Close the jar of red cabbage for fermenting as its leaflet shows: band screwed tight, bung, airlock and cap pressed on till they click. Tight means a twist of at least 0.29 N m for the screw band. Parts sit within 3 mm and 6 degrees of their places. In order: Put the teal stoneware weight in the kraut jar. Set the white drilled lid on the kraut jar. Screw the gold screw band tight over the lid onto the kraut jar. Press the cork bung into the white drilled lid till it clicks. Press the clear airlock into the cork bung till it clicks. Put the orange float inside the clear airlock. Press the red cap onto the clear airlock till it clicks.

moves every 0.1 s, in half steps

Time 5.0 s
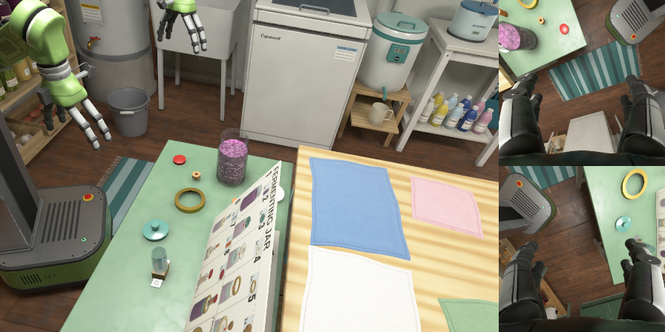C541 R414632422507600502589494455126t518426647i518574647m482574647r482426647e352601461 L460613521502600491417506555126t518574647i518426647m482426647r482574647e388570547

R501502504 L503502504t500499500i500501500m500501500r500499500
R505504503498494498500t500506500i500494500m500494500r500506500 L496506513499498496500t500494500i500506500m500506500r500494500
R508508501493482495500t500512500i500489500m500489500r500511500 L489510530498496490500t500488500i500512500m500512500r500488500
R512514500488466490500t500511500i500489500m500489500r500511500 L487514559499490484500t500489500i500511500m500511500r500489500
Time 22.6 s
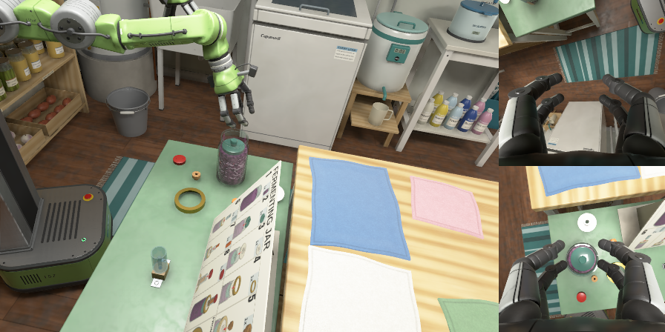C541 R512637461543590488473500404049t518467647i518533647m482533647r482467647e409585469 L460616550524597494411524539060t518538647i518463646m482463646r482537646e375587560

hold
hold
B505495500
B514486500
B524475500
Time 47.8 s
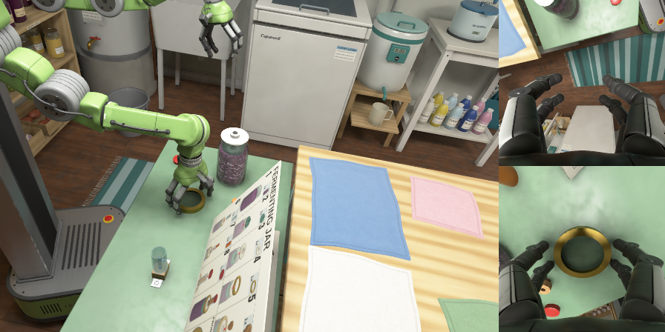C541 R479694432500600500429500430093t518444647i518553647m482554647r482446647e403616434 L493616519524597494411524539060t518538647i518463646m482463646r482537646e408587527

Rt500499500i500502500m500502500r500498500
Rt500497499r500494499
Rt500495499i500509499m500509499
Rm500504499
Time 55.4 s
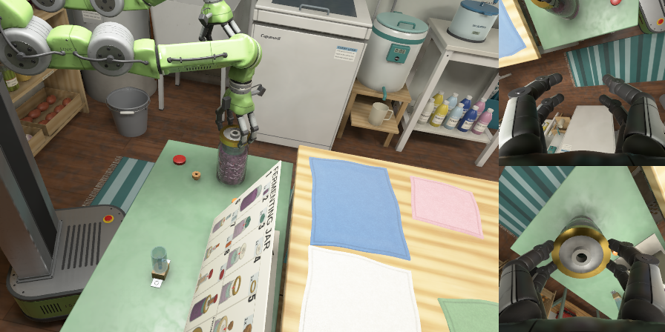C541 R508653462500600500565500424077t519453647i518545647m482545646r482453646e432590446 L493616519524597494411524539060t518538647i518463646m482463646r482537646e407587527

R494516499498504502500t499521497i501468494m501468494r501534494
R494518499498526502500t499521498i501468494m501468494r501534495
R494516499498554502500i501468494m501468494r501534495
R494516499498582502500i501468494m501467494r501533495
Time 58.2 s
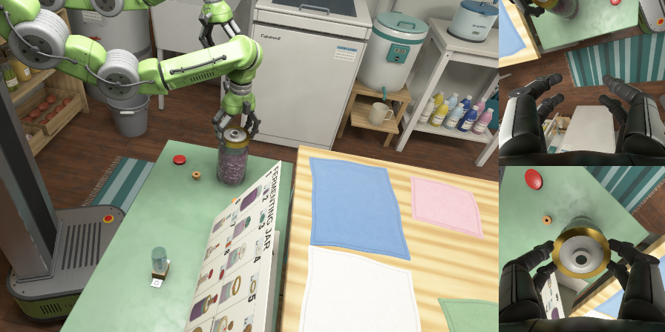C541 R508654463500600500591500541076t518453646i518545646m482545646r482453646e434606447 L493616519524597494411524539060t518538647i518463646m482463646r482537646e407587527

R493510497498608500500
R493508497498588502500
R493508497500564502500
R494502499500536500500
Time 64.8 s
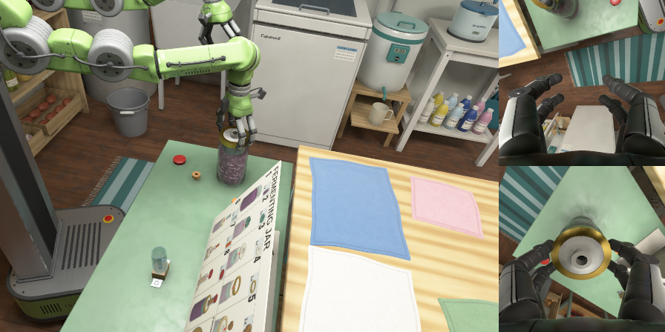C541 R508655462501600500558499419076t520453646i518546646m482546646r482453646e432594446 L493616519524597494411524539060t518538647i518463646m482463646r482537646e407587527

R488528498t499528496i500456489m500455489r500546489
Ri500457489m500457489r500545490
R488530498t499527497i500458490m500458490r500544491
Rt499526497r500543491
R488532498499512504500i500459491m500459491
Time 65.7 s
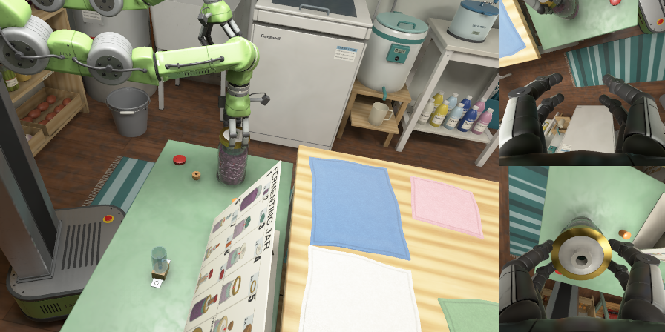C541 R508655462502600500521500402077t519453646i518546646m482546646r482453646e431596446 L493616519524597494411524539060t518538647i518463646m482463646r482537646e408587527

R488530498501600504500
R488530498501600504500i500461492m500460492r500541492
R488530498501600504500
R488530498501600504500
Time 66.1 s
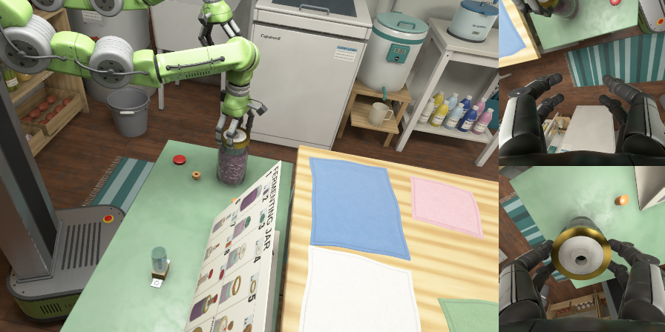C541 R508656462501600500451500413077t519453646i518545646m482546646r482452646e432598447 L493616519524597494411524539060t518538647i518463646m482463646r482537646e408587527

R489530498501600504500
R489530498502592502500
R489530498502576502500t499524497i500462492m500461492r500540492
R489530498500560502500
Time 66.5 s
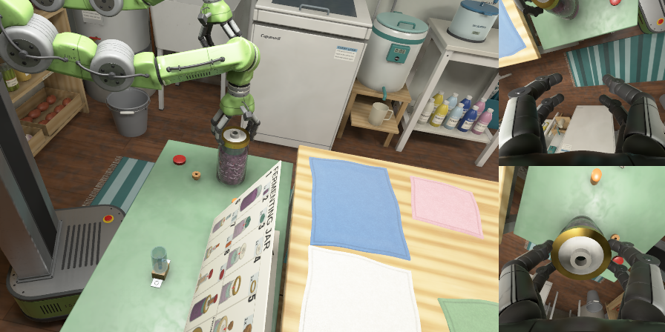C541 R508656462501600500408501460077t519453646i518545646m482546646r482452646e432600447 L493616519524597494411524539060t518538647i518463646m482463646r482537646e408587527

R489530498500550502500
R489530498500542502500
R489530498500536502500t499524498i500463493m500463493r500540493
R489530498500532502500
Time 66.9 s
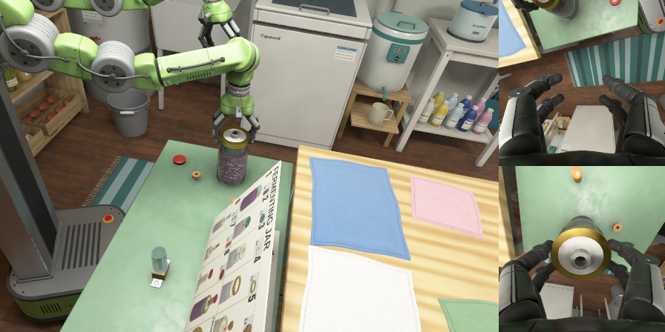C541 R507656463501600500400501494077t519452646i518545646m482545646r482452646e432601447 L493616519524597494411524539060t518538647i518463646m482463646r482537646e408587527

R489530496500530502500i500464493
R489530496500530502500
R489530498500530502500t499525497i500463492m500462492r500541492
R491530497498530502500
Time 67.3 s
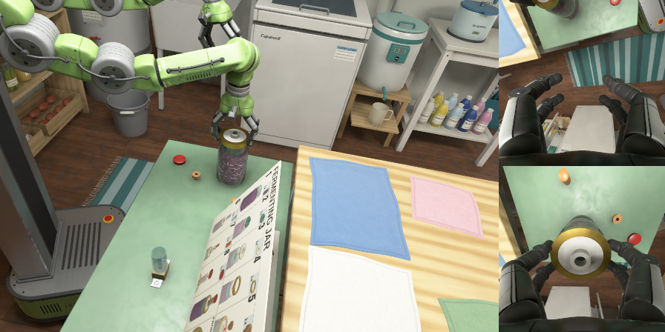C541 R507656463501600501401501515077t519452646i518545646m482545646r482452646e432602446 L493616519524597494411524539060t518538647i518463646m482463646r482537646e408587527

R491530495498530502500
R489530496500532502500
R489532496500532502500
R489532496500532502500
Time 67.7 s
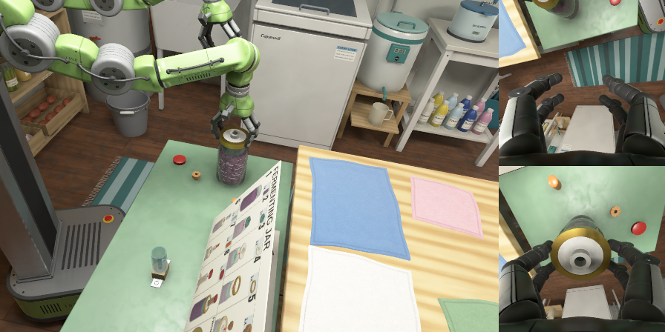C541 R507656463501600501405501532076t519452646i518545646m482545646r482452646e432603446 L493616519524597494411524539060t518538647i518463646m482463646r482537646e408587527

R489532498498534502500
R502500500500490500500
R502500500
hold
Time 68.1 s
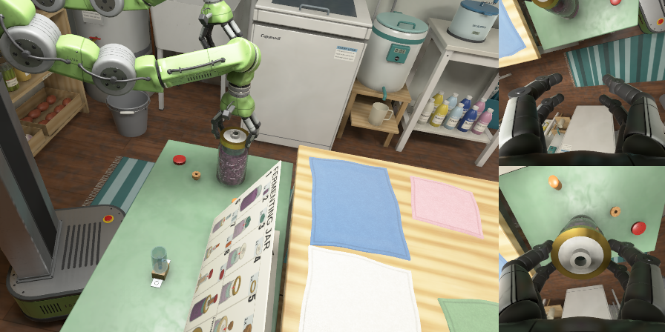C541 R508656462501600501405500532077t519452646i518545646m482545646r482452646e432603446 L493617519524597494411524539060t518538647i518463646m482463646r482537646e408587527

hold
hold
hold
R498498500500500500500
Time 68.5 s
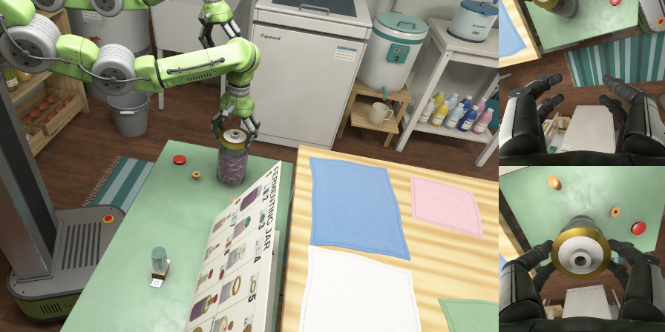C541 R508656462501600501405500532077t519452646i518545646m482545646r482452646e432603446 L493616519524597494411524539060t518538647i518463646m482463646r482537646e408587527

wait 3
Rt499516499i500475497m500475497r500527497
Rt500504500i500494500m500494500r500507500
Rt500499500i500501500m500501500r500499500
Rt500499500i500501500m500501500r500499500
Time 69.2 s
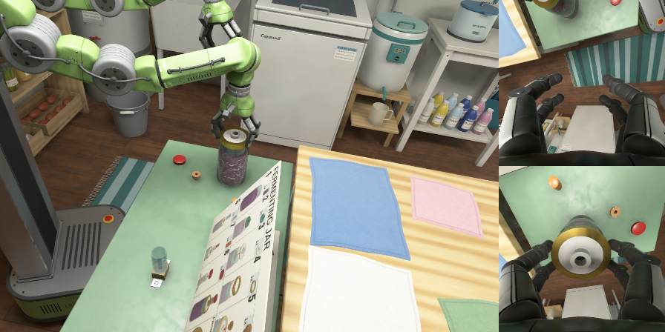C541 R508656462500600501405500532081t519450646i518547646m482547646r482450646e432603446 L493616519524597494411524539060t518538647i518463646m482463646r482537646e407587527

Rt500498500i500501500m500501500r500499500
Rt500498500i500501500m500501500r500498500
Rt500494500i500507500m500507500r500494500
Rt499496500i500508500m500507500
Rt499498500i500505500m500505500r500498500
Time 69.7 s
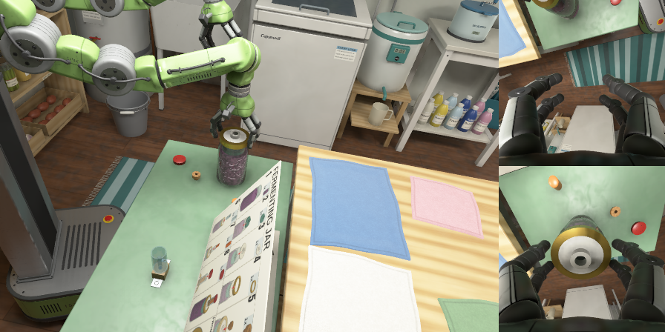C541 R508656462501600501405500532093t519445646i518554646m482554646r482445646e432603446 L493616519524597494411524539060t518538647i518463646m482463646r482537646e407587527

Rt499501500m500501500
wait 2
R496492501
R498474500500502500500
R498458502
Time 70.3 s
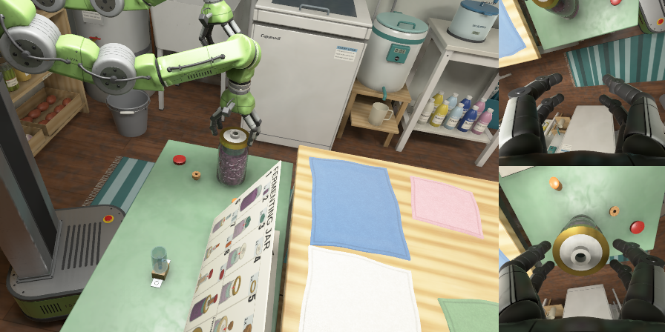C541 R508652462501600501406501533092t518446646i518555646m482554646r482445646e432602446 L493616519524597494411524539060t518538647i518463646m482463646r482537646e407587527

R498452502
R498458500
R498476500
hold
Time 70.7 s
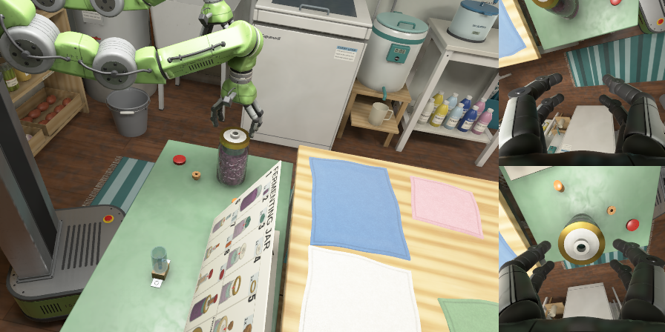C541 R508646462501600501406500533092t518446646i518555646m482554646r482445646e433599447 L493616519524597494411524539060t518538647i518463646m482463646r482537646e407587527

hold
hold
hold
R496488499500492500500t500504500i500495500m500495500r500506500
R494478499500484498500t500510500i500489500m500490500r500511500
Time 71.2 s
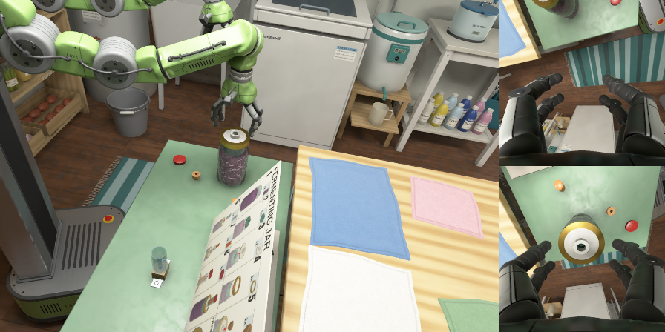C541 R508644462501600501404500530087t518448646i518552646m482552646r482448646e433598447 L493616519524597494411524539060t518538647i518463646m482463646r482537646e407587527

R486470498500476498500t500511500i500486500m500487500r500513500
R478466500500468500500t500508500i500487500m500487500r500513500
R467472497498464500500t500505500i500487500m500488500r500513500
R457484495498462500500t500504500i500495500m500495500r500505500
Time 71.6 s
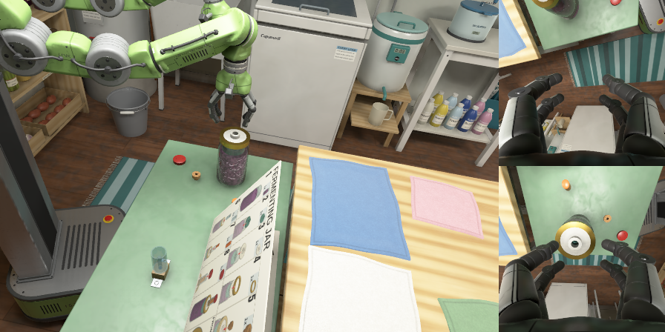C541 R503639462502600500400502507060t518459646i518536646m482537646r482464646e430596446 L493616519524597494411524539060t518538647i518463646m482463646r482537646e407587527

R452496494498462502500t500506500i500495500m500495500r500505500
R452502494500462502500m500496500
R452506494500462502500t500505500
R452508494498464500500t500505500
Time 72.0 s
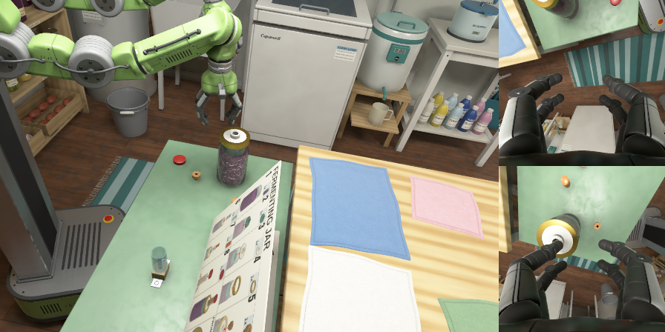C541 R493639460501600501402501479051t518465646i518533646m482533646r482467646e421598444 L493616519524597494411524539060t518538647i518463646m482463646r482537646e407587527

R452508494498464500500t500507499i500489498m500489498r500511498
R450508494500462502500t500501500i500499500m500499500r500501500
R451508496500462502500t500499501i500502501r500498501
R453508496498464500500m500505501
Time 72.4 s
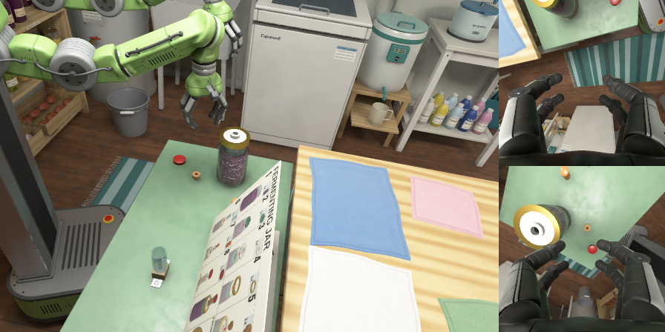C541 R483641459501600501412501453047t518468647i518531646m482530646r482469646e411600442 L493616519524597494411524539060t518538647i518463646m482463646r482537646e407587527

R453510496498464500500
R457514497500462502500
R468526503500462502500
R483536507498464502500
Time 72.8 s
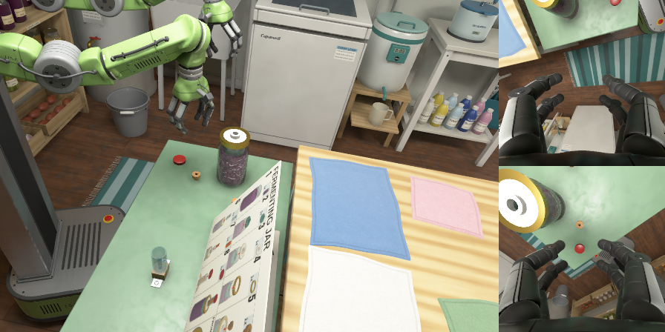C541 R476645458501600501426501433048t518468647i518532647m482532647r482468647e403602441 L493616519524597494411524539060t518538647i518463646m482463646r482537646e408587527

R495546509498464500500
R499556506500468500500
R501576504500482500500
R499596504500494500500
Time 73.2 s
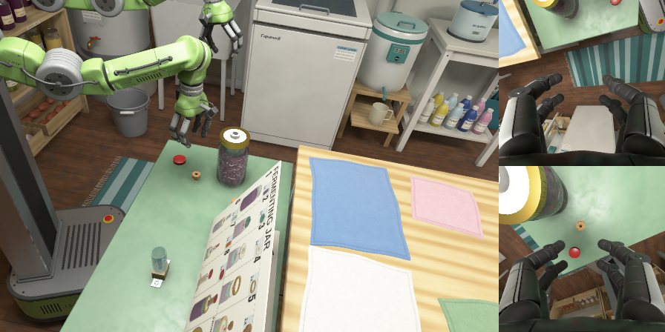C541 R476660460499600500442499418048t518468647i518532647m482532647r482468647e402607441 L493616519524597494411524539060t518538647i518463646m482463646r482537646e408587527

R498604502
R498596502
R498576500
R496552501
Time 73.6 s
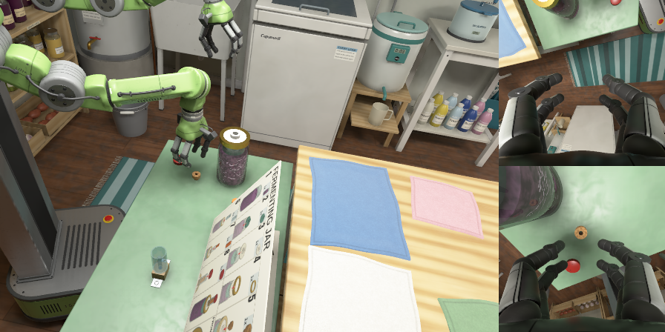C541 R476679460499600500442499418048t518468647i518532647m482532647r482468647e402614441 L493616519524597494411524539060t518538647i518463646m482463646r482537646e407587527

R498526500
hold
hold
R496498501
